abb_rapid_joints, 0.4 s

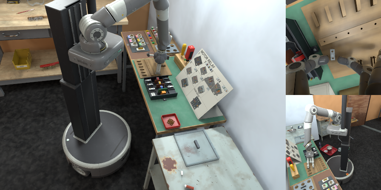R joints -54 58 6 105 -23 20 -40, 309 434 37, 0 0 -100, -34 94 0, 21, tips 0 -24 158, 30 125 157, 0 21 160, -30 125 157. Torso joints 922. Base. Camera 702 -803 1081, -26 65 -72, 89 45 9
MoveAbsJ [-54.4,58.4,6.4,105.1,-22.5,20.4,-40.3], vmax, fine, tool0;
g_MoveTo 21.2;
Set_thumb [0.0,-23.7,158.0];
Set_index [30.3,124.9,156.8];
Set_middle [0.0,20.8,160.0];
Set_ring [-30.3,125.1,156.5];
Set_torso [921.9];
Set_base [0.0,0.0,0.0];

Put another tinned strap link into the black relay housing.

MoveAbsJ [-55.0,61.7,5.7,103.1,-22.4,18.4,-39.1], vmax, fine, tool0;
g_MoveTo 20.8;
Set_thumb [0.0,-23.5,158.0];
Set_index [30.3,125.0,157.0];
Set_middle [0.0,20.9,159.9];
Set_ring [-30.3,124.5,157.1];
